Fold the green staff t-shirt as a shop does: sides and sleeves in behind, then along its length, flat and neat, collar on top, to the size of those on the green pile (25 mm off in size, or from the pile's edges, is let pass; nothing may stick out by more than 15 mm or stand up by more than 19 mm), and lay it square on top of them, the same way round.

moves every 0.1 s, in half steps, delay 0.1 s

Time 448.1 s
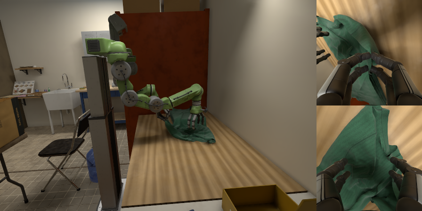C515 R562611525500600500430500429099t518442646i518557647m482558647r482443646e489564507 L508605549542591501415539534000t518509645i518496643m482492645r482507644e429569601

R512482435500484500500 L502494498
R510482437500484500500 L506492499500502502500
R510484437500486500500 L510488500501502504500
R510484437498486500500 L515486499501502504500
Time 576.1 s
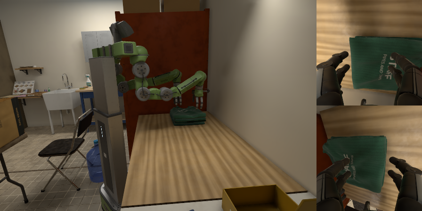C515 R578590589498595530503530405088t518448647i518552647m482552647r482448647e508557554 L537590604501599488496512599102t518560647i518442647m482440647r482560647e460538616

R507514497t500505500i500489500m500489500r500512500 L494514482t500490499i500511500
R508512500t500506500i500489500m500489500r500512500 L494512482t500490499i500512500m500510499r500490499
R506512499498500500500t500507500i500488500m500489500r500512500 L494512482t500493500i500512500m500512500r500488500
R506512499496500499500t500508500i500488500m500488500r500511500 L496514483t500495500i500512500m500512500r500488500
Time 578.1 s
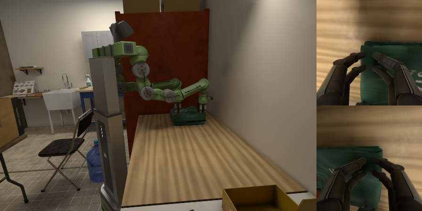C515 R586607589499597522504522403009t518487646i518512646m482512646r482486646e513562556 L534608589501599488496512599012t518514646i518486646m482486646r482514646e458548609

R496516499 L496516499t500498500i500504499m500504499r500496499
R498514500t500499500i500501500m500501500 L496516499t500496499i500507498m500507498r500493498
R496512499 L498514502t500493497i500510496m500510496r500490496
R498510500 L498512502t500495498i500506498m500506498r500494498
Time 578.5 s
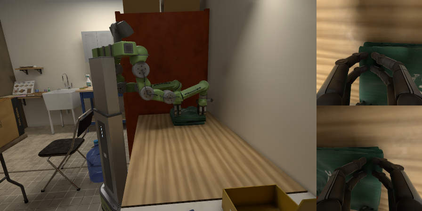C515 R586611589499597522504522403011t518486647i518513647m482513647r482486647e513563556 L534611588500599488496512599000t518509644i518494644m482494644r482507644e457549609

R498510502m500501500 L498510502t500499500i500500501m500501500r500499500
R498508502 L496508499t500501501i500497501m500498501r500502501
R496506501 L498506500t500502501i500497501m500498501r500502501
R496504499i500501500 L498504500i500497501m500497501r500503501
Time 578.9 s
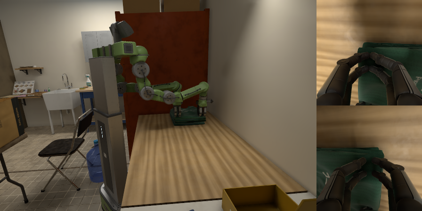C515 R586613589499597522504522403012t518486646i518514646m482513646r482486647e513564556 L534613588501599488496512599000t518509645i518493644m482493644r482508644e457550609

Li500497502m500497502r500503502
Rm500502501 L496502499t500502502i500496502
R498502502498500500500
Ri500501501 L497502497m500498501r500502501
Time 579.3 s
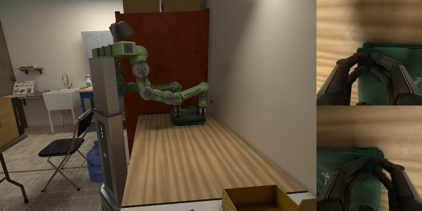C515 R586613589499598522504522402012t518486646i518514646m482513646r482486647e513564556 L534613588501599488496512599001t518509645i518492645m482491645r482509645e457550609

Rm500503501 L497502495i500498501
L497502493
L497502493
L497502493
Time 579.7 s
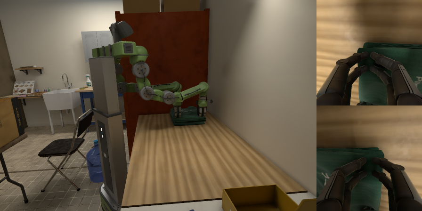C515 R586613589499598521504521402012t518486646i518514647m482514646r482486647e513564556 L534613587501599488496512599003t518510646i518491645m482491645r482510646e458550609

L497504493
L495504493
Rm500503501 L495504493
hold
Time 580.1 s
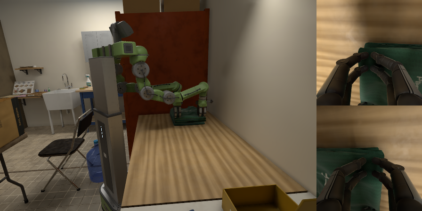C515 R586613589499598521504521402012t518486646i518514647m482514646r482486647e513564556 L534614586501599488496512599003t518511646i518491645m482491645r482510646e458550608

L497504495
hold
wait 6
R498500500m500503502 L497500497i500498501
R498496500m500504502r500499500 L497496497t500501500i500497501m500497501r500502501
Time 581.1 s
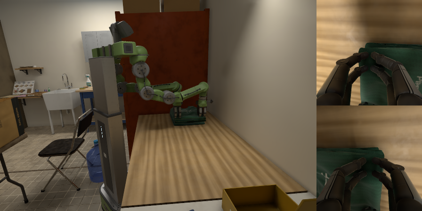C515 R586613589499598521504521402012t518486646i518514647m482514646r482486647e513564556 L534613586501599489496511599004t518511646i518491645m482491646r482511646e458550608

R498492502 L497492497t500503500i500495501m500495501r500504501
R496488501t500499500i500502500m500505501r500498500 L496486499t500503500
R496482501i500502500 L498484502t500504500i500495501m500495501r500504500
R497474503t500497500i500503500m500505500r500498500 L498484502m500497500
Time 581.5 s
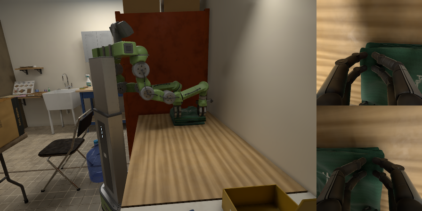C515 R586611589499598521504521402014t518485646i518515647m482517648r482485647e513563556 L534611586501599488496512599011t518514647i518487646m482487646r482514647e457549608

R497470503t500498500i500502500m500503499 L498484500i500498500
R497468503t500497500i500502500m500500499r500498500 L496488499
R498468502t500498500i500502500m500500499r500497500 L498492502
R498468502502500500500t500497500i500502500r500497500 L498494502
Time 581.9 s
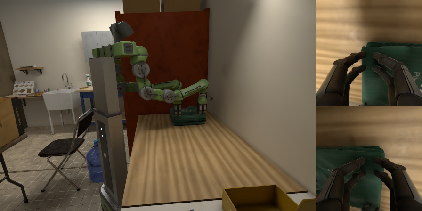C515 R586605590499598521504521402019t518482647i518518647m482520647r482483647e513561557 L534609586501599488496512599015t518516647i518485647m482485646r482516646e458548608

R498470500t500494500i500507500m500505500r500493500 L500492502
R498470500504500501500t500498500i500503500m500502500r500497500 L502492502498500500500
R500470500506500501500t500494500i500507500m500507500r500493500 L505488503
R500470498t500498500i500502500m500502500r500498500 L508486502496500501500
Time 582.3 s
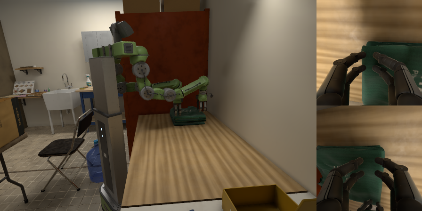C515 R586599590499597524503524403028t518478647i518522647m482522647r482478647e514558556 L535608586501599488496513599015t518516647i518485646m482484646r482516646e458547608

R500472498504500499500t500493500i500507500m500507500r500493500 L512484503
R503470497504500499500t500498500i500502500m500502500r500498500 L513486505498500500500
R503472497504500501500t500493500i500507500m500507500r500493500 L514488503498500500500
R503472495504500501500t500498500i500502500m500502500r500498500 L516492501496500499500
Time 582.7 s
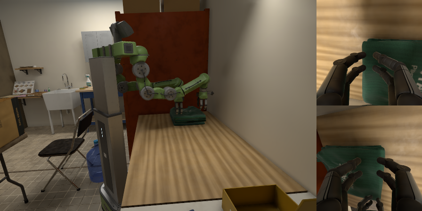C515 R587594589499596527504527404038t518473647i518527647m482527647r482473647e516555555 L538605587500599486496514599015t518516647i518485646m482484646r482516646e462544609

R505474495504500501500t500493500i500507500m500507500r500493500 L520496502
R505474495506500499500t500499500i500502500m500502500r500498500 L523498505
R506474493t500493500i500507500m500507500r500493500 L526500504
R506476493504500501500t500498500i500502500m500502500r500498500 L528500504498500498500t500499500i500501500m500501500r500499500
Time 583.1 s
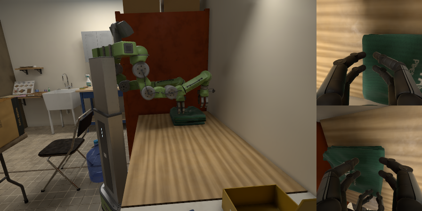C515 R589589588499595530503530405048t518468647i518532647m482532647r482468647e517553554 L543605587500599484496516599015t518516647i518485646m482484646r482516646e467541609

R506478493504500501500t500493500i500507500m500507500r500493500 L528500504i500501500
R504482493t500499500i500502500m500502500r500498500 L524500503i500500501
R501486494502500500500t500493500i500507500m500507500r500493500 L518500502i500499500
R501488496502500500500t500498500i500502500m500502500r500498500 L512500501
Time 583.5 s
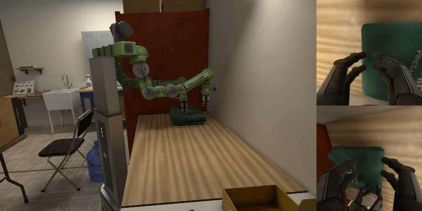C515 R590585587498595532503532405059t518462647i518537647m482537647r482463647e519550553 L550605588500599483496517599014t518515647i518485647m482485646r482515646e473538609

R500490498t500493500i500507500m500507500r500492500 L508502500m500499500
R498494498502500498500t500490500i500511500m500511500r500489500 L504508501498500500500
Rt500485500i500516500m500516500r500484500 L500516500
Rt500486500i500515500m500515500r500485500 L500520498
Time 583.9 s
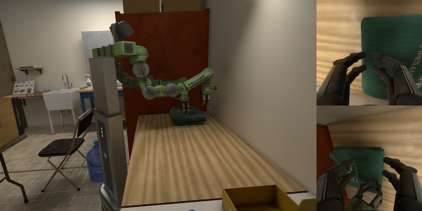C515 R591584586499594534503534406081t518451647i518548647m482548647r482452647e519550553 L552607588500598483496517598015t518515647i518484646m482485646r482515646e475538609

Ri500510499r500490499 L498524498i500501500
L498522498500500498500
L496520499
L496514499
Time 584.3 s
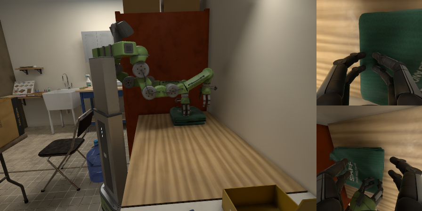C515 R591584586499594534503534406099t518442647i518558647m482558647r482442647e519550553 L552612587500598483497517598014t518515647i518485646m482484646r482515646e475539609

L496508499
L496506499
Lt500501500
Li500499500
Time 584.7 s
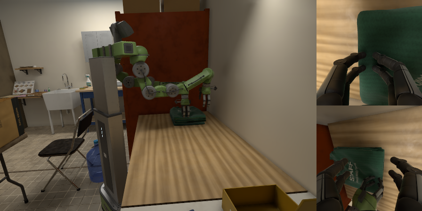C515 R591583586499594534503534406100t518442647i518558646m482558647r482442646e519550553 L552613587501599483497517598013t518514646i518485646m482484646r482515646e476540608

hold
L496502499
Lt500502501
hold
L496500499
L496498499r500501500
L496492499t500502501
L496486501t500503501i500498501m500499500
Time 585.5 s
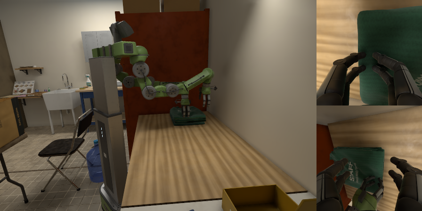C515 R591584586499594534503534406100t518442647i518558646m482558647r482442646e519550553 L552613587500599483497517598015t519515646i518485646m482484646r482516646e476539608

L496480501t500503501i500499500r500501500
L494476501t500504501i500498500m500498500r500502500
L494470501t500501500
L492466500t500501499i500497500m500497500r500503500
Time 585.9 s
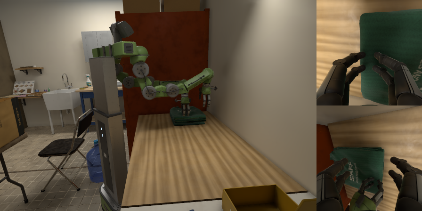C515 R591584586499594534503534406100t518442647i518558646m482558647r482442646e519550553 L552608587501598483497517598020t519519647i518483646m482483646r482517646e475538608

L491468502t500502499i500496500m500496500r500504500
L491472504t500501499i500497500m500498500r500502500
L492470507t500507500i500493500m500493500r500507500
L490472510t500503500i500497500m500497500r500503500
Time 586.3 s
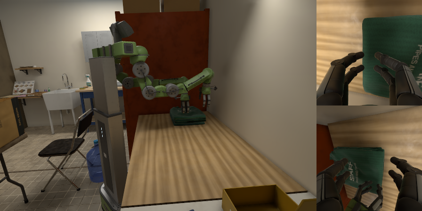C515 R591584586499594534503534406100t518442647i518558646m482558647r482442646e519550553 L551602588501598483497517598026t519521646i518479647m482479646r482521647e473536609

L487474512498500500500t500507500i500493500m500492500r500508500
L487474514t500502500i500498500m500497500r500503500
L486474517t500507500i500493500m500493500r500507500
L486474519t500502500i500497500m500498500r500502500
